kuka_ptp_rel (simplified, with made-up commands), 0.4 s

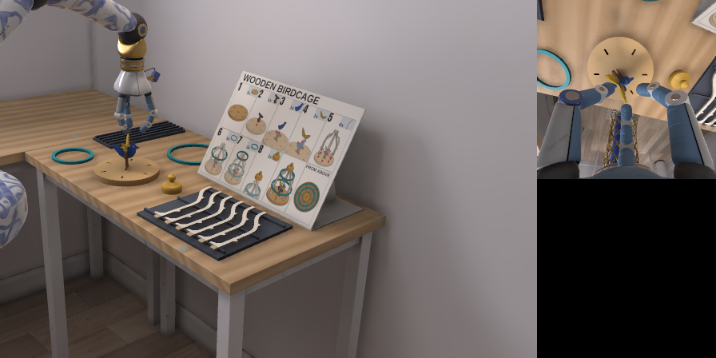R joints -31 52 -11 66 11 63 117, 593 247 934, -1 1 -100, -14 -99 0, 34, tips 0 -28 147, 22 13 147, -20 11 146. Torso joints 566. Base. Camera -170 -1206 1478, 60 70 -38, 78 -63 6

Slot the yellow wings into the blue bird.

GRIP(19.3)
SET_thumb({thumb_x 0.0, thumb_y 6.3, thumb_z 0.0})
SET_index({index_x -5.8, index_y -3.3, index_z 0.1})
SET_middle({middle_x 4.5, middle_y -2.2, middle_z 0.1})
